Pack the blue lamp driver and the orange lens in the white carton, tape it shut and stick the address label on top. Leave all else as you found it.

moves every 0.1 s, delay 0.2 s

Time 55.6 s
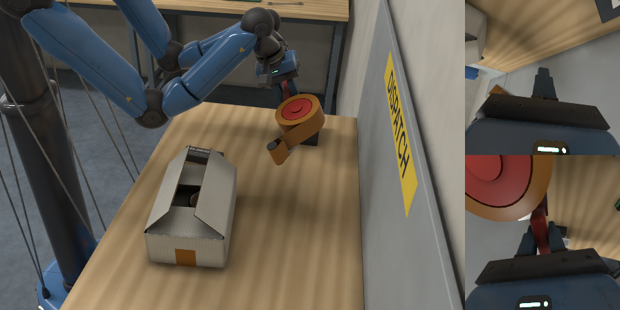C536 R540640499541591509409540513026e452634482 L544654529528573437592500540000e454642574

B459485523
B450481528
B444479531
B443478533
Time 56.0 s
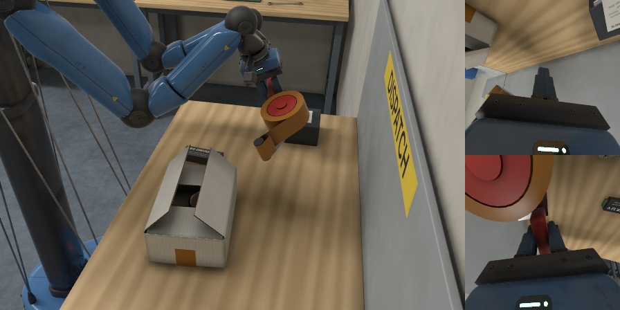C536 R527641505540591511409540507026e442634483 L529655535531573439589500546000e439642575

B444479533
B448480531
B454482527
B462486522
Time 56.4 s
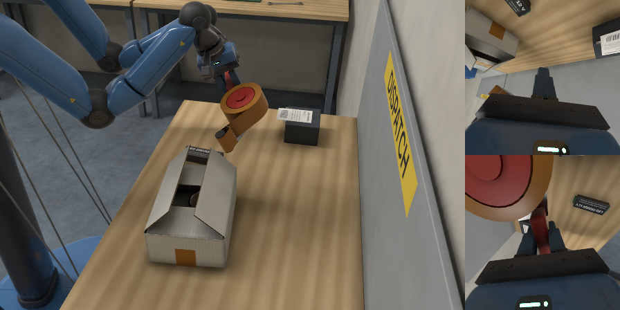C536 R501640512540590515409541498026e420634482 L500654542538573443584499554000e408642573

B472490516
B484494509
hold
hold
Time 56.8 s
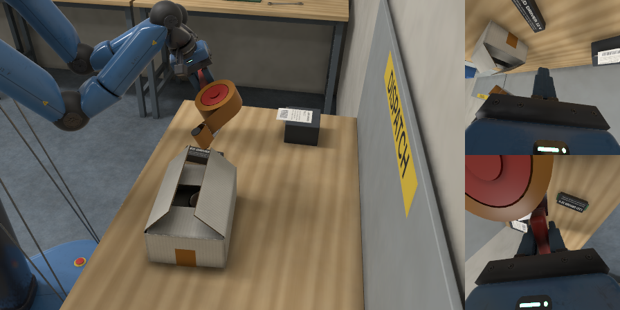C536 R485639515539590517409541492026e405634479 L482653545541573445580499559000e387642570

R508497496502501497500 L504503494500502501540 B500500500
R509489488505502493500 L500501484500505500540
R508479476510503488500 L495498470501508500540
R510471467513505485500 L494496459502511500540
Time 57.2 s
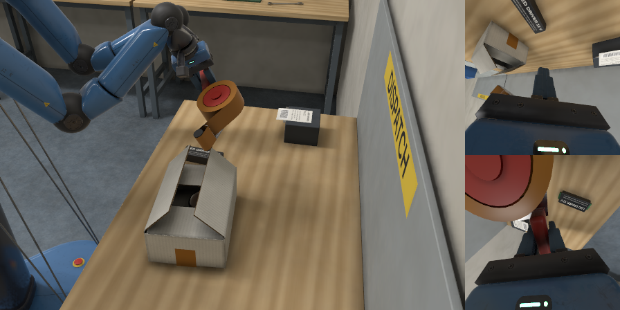C536 R488639514541589520410543494026e404635478 L484655543539573444582500558000e385642569

R512470461514506484500 L496498454502513500540
R514472458514507484500 L499501453502514501540
R513475457513508485500 L500502454502514501540
R510476456512508486500 L499502454502514501534
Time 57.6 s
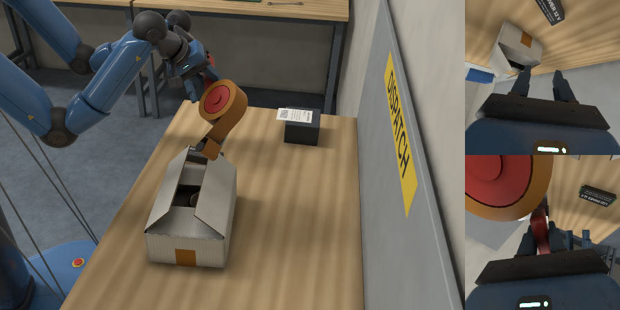C536 R492627499561572533422561512026e400639469 L481654525529575440590499543053e389639564

R504478453512508487500 L497501454501514501500
R499481451511509488500 L496499453501514500500
R497485450511510488500 L496499453502514500500
R496489449511510489500 L497499454502514500500
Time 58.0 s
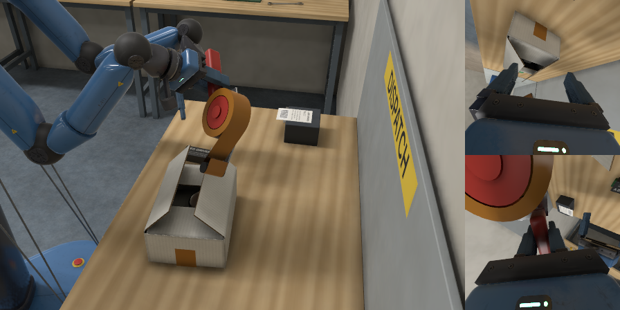C536 R496618479578550537438571534026e393643458 L481655504514577437598500522094e396634556

R495492449512510491500 L498500456502513501500
R493495449512511492500 L498500460501512501500
R491498450512511492500 L499500471501509500500
R489501451513511492500 L499499482501506500500
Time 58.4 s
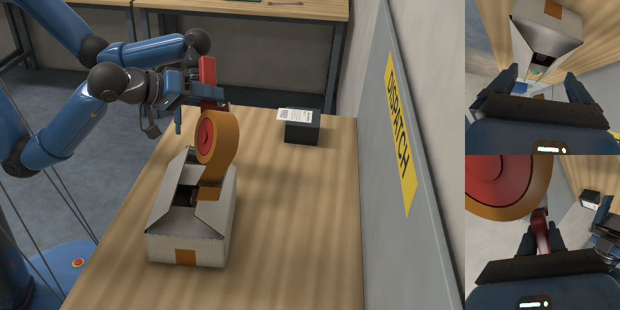C536 R494614456590531532456570556026e383647451 L480656484500579438600500501094e404626545

R486506452514512492500 L498498491500503500500
R485512453515512493500
R485519456517512495500 L499499501
R485524460518512496500
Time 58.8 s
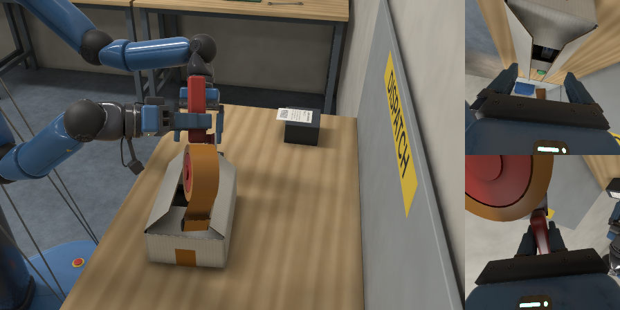C536 R489616434597514521475559577026e372650449 L480656476495579439600501493094e408620540

R486531463520512496500
R488535467521512496500
R490537471520512497500
R491535475519511497500
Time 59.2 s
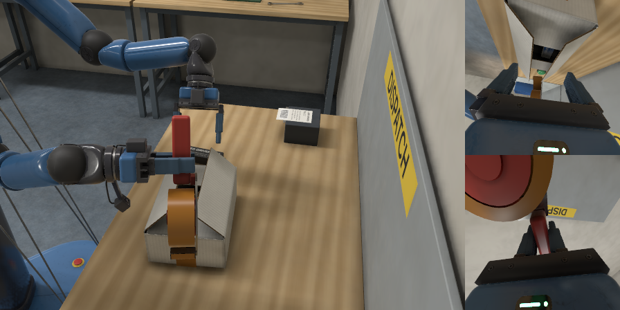C536 R483629416600503505494533594026e361652453 L480656477495579439600501493094e408620540

R494527482515509498500
R496518489509506499500
R498508495504503499500
hold
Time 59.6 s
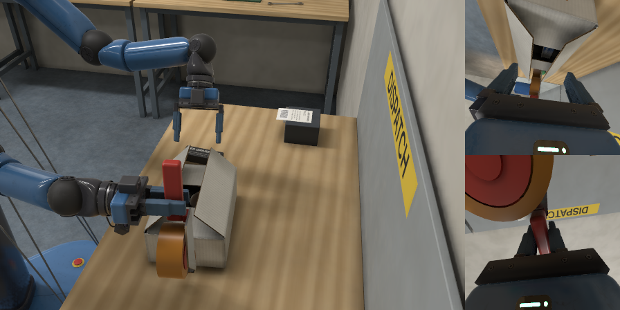C536 R480643406600499491509508599026e355652456 L480656477495579439600501493094e408620540

hold
hold
hold
R500498501500500501500
R500497501
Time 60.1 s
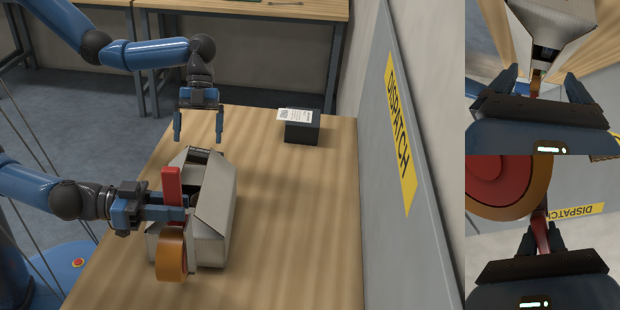C536 R479644405599499489511505599026e355652456 L480656477495579439600501493094e408620540

L499499501
hold
hold
hold
R498498501500500499500 L499503500
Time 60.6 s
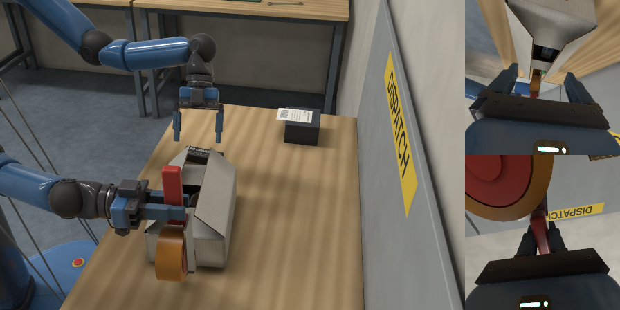C536 R479644405599500489511505599026e355652456 L480655477495579439600501493094e408620540

R498497501 L499508500
R497497501 L498515500500501499500
R497496500 L498521501
R498497500 L499524501
L500523500
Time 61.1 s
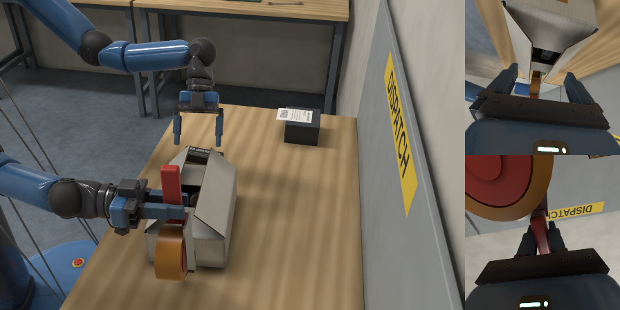C536 R479643406599499489511504599026e354652457 L479659477495579439600500492094e407620540

L501521500
R500499501 L501520500
R500499503 L501520501
R500499506 L500520501
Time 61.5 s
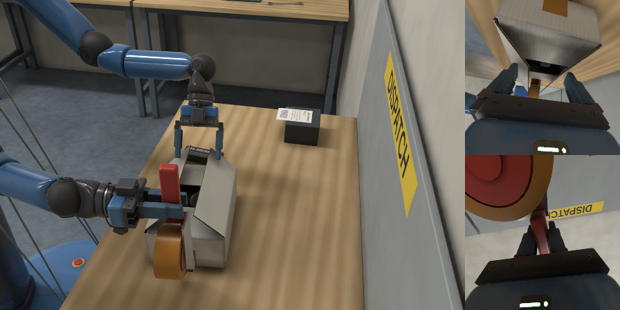C536 R479643406599499489511504599026e354652457 L480669477495579439600500492094e407621540

R501499510 L500517501500500500500
R501499513 L499516501
R502498514 L499513501
R502499514 L499511501
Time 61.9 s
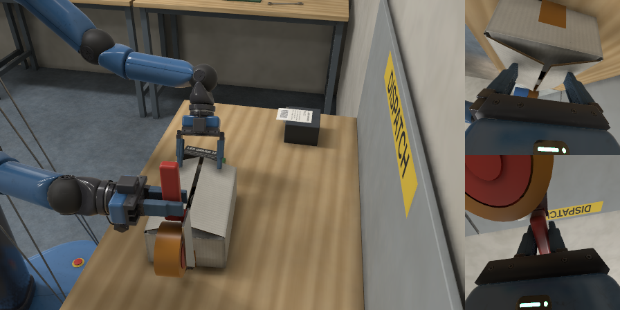C536 R479643408599499489511505599026e353652457 L480676477495578438600500492093e408619540

R502499512
R502499511
R502499509
R501498507
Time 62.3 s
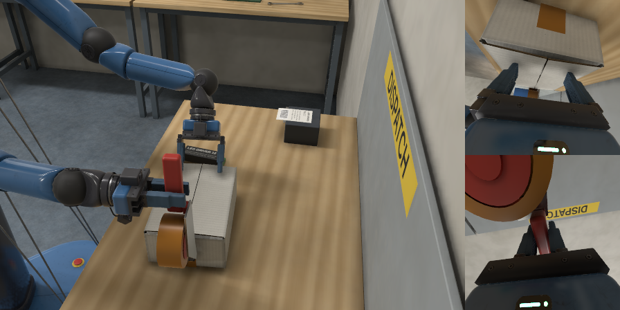C536 R479643414599499489511506599026e351652459 L480679477495578438600499492093e409618540

R501493505
R501488503
R501485502
R501484502
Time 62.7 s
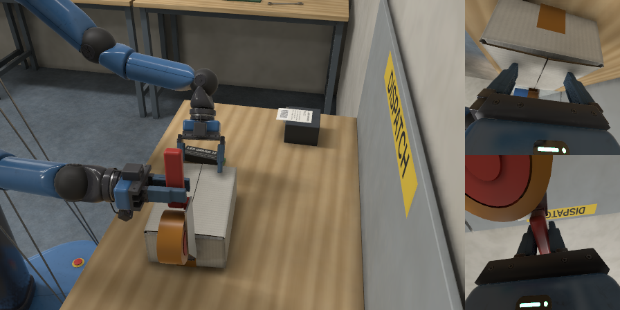C536 R479641416599499489511509599026e350652459 L480679477495579438600499492093e409618540

R501482502
R501483503
R501484504504500499500
R502486505503500499500
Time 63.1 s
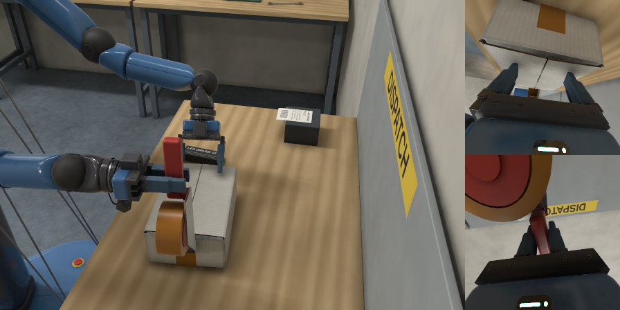C536 R479635416599499489511509599026e352652458 L480679477495579438600499492093e409618540

R502489508502500500500
R502492510500500500500
R502495511498500500500
R502494514497499500500
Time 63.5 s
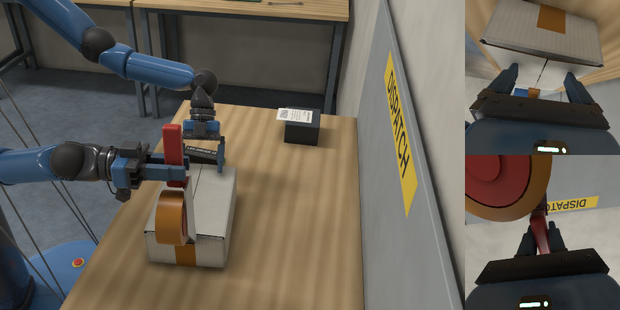C536 R480629418599499489511509599026e353652458 L480679477496579438600499492093e409618540

R503496519497499500500
R503499523497500500500
R504500526497500500500
R504502526498499500500
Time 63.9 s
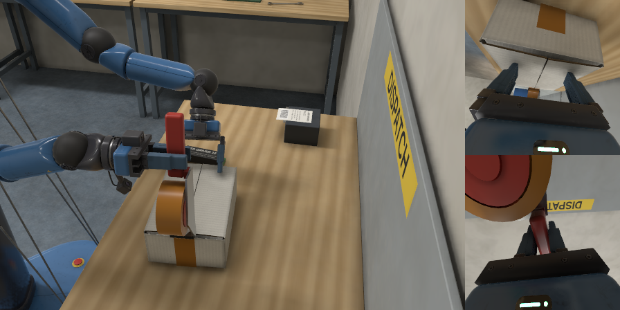C536 R480627423599499489511518598026e352652458 L480679477496578438600499492093e409618540

R503502520497499500500
R503502513
R502501506499500500500
hold
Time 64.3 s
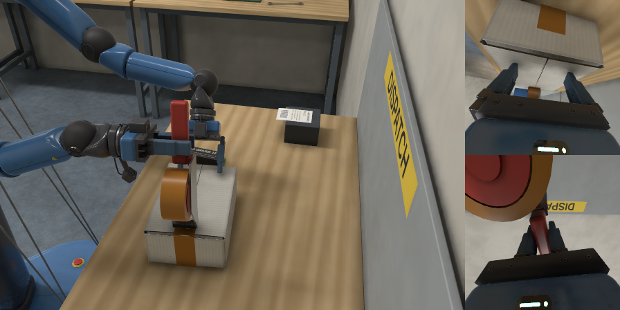C536 R481626433599499489511524597026e349652458 L480679477495578438600500492094e409618540

hold
R501501500 L499497501
R501502502 L498489503500498500500
R502502506498500500500 L499475504500496500500
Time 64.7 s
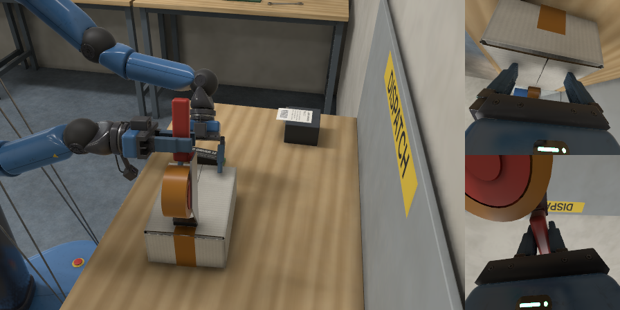C536 R482626435599499489511524596026e349652458 L480679477495578438600500492094e409618540

R502502511497500500500 L499464507500495500500
R502504518494500500500 L499457509499493500500
R503505525490499501500 L498454511497492500500
R504507530489499501500 L497451513496491500500
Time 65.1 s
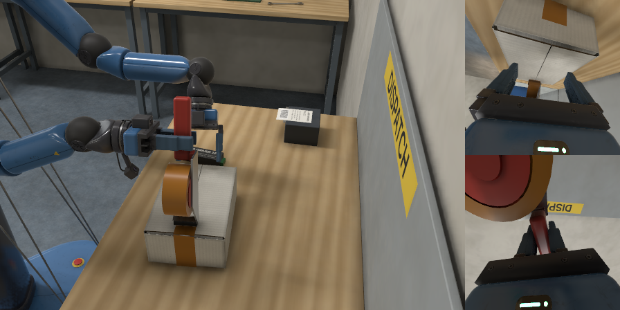C536 R482627437599499489511527596026e349652458 L479669479499579438600500497094e405623542

R504508531488500501500 L497449515496491500500
R504510531488500501500 L497449515496491500500
R504511531488499501500 L498449514495491500500
R504512531489499502500 L499452512495492500500
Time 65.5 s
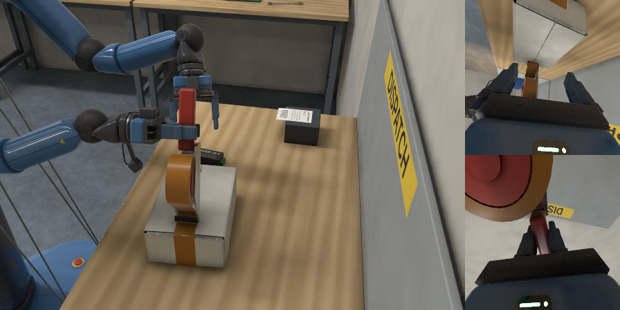C536 R483629449599499489511545589026e348652457 L478648484508576435599499511094e401628546

R504513531489499502500 L501455508496493500500
R504516535488500502500 L507462501497495499500
R505518539487500501500 L511471494497497499500
R506520544486499502500 L511485486
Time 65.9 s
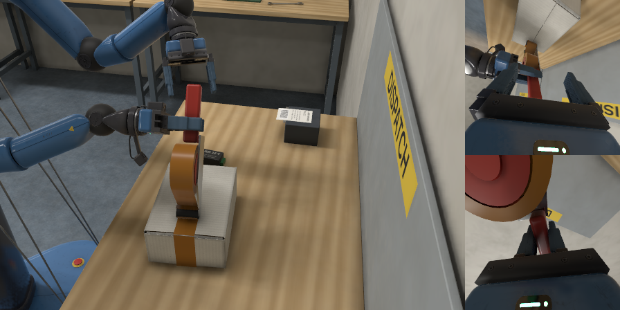C536 R485633463599499489509563578026e350652456 L477627490517571432597500524094e403628548

R506522547486499502500 L508498480
R506524547486499502500 L503511475502500501500
R505525546487499502500 L498520471503500501500
R505526544487499502500 L496525470503500500500
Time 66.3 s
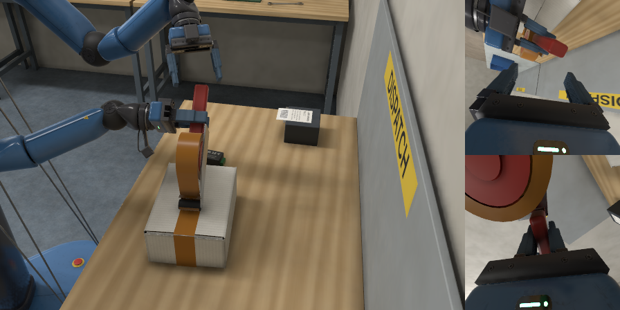C536 R487642481599499489508581559026e355652458 L482619484519569430596500526094e407623545

R505525541488499502500 L496526471503500500500
R504520536492499501500 L496527472504500501500
R504513531496499501500 L496528473504499501500
R503506526 L497529477505499502500
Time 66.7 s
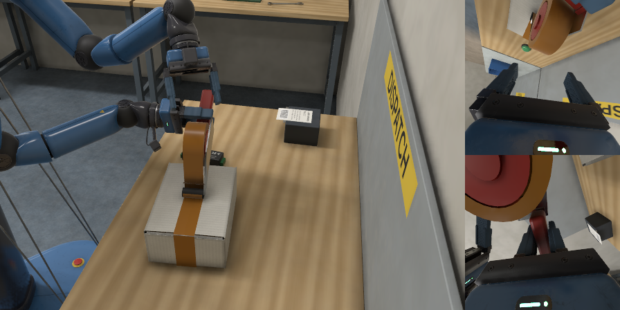C536 R489652500599499489505593536026e364652463 L480629471518573434596500526094e404623538

R503501523 L497531481507499502500
R503500522505499499500 L498532485509498502500
R503499520 L499531489509498502500
R501499512 L500518494505498501500
